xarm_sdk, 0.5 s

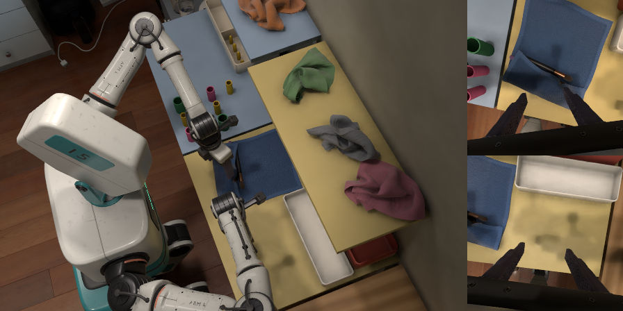R 357 -124 118, 14 0 -99, -1 -100 0, 90. L 366 134 87, 7 0 -100, 38 -93 2, 80. Base. Camera 267 -600 1515, 9 46 -88, 93 -35 -9
right.set_servo_cartesian([356.5, -123.7, 117.9, -179.9, -7.9, -0.7])
right.set_gripper_position(596)
left.set_servo_cartesian([365.9, 133.8, 87.2, 178.6, -3.7, 22.2])
left.set_gripper_position(534)
base.move(0.0, 0.0, 0.0)

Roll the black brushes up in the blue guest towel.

right.set_servo_cartesian([356.5, -123.6, 117.9, -180.0, -7.9, -0.7])
left.set_servo_cartesian([351.6, 136.2, 87.3, 179.7, -3.9, 1.3])
base.move(-0.1, 0.0, 0.0)
